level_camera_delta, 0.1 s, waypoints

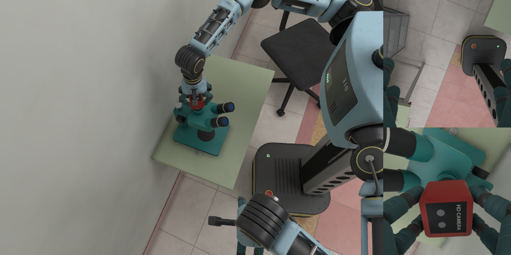R -60 810 488, 0 100 1, -100 0 -5, 44, tips 19 -31 130, 19 29 131, -19 31 131, -19 -29 131. L 72 678 39, 0 100 0, 10 0 99, 112, tips 19 66 131, 19 -66 131, -19 -66 131, -19 66 131. Base. Camera 1124, -9 90 42, 100 10 0

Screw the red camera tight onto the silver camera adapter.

R500499500500590500486t500518496i500474492m500471491r500526491 L500500500500500500500 B500500500
